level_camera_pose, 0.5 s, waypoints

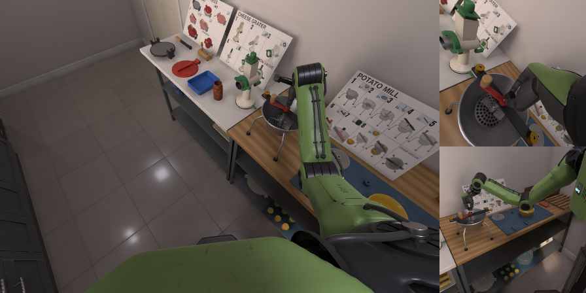R 285 528 538, 0 100 1, 47 0 88, 6, tips 16 32 124, 16 61 125, 6 45 63, -10 43 56. Base. Camera 1633, 0 85 52, 100 0 0
R571632384500600501547500588006t500500500i500500500m500500500r500500500 B500500500

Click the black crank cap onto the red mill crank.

R571635384500600501547500588000t503526490i504473488
